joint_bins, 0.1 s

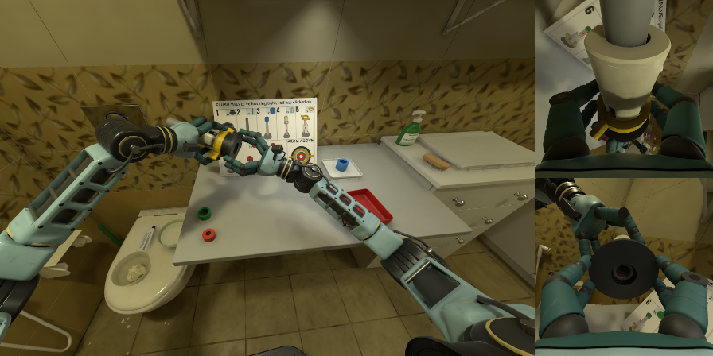R joints 36 31 -37 96 -43 25 163, 587 -17 1044, 46 85 27, 76 -53 37, 80, tips 19 -48 131, 19 48 131, -19 49 131, -19 -49 131. L joints 64 36 -47 101 -114 54 -1, 616 40 1061, 62 -66 -42, 21 -38 90, 44, tips 18 31 130, 19 -29 130, -19 -44 131, -19 43 131. Torso joints 614. Base. Head -11 41. Camera 137 -17 1322, 73 -15 -66, -20 -98 0

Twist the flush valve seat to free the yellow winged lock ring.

129 128 128 128 129 128 107 147 128 128 128 128 128 128 128 128 128 128 128 128 128 128 128 128 128 128 128 68 128 128 128 128 128 128 128 128 128 128 128 128 128 128 128 128 128 128
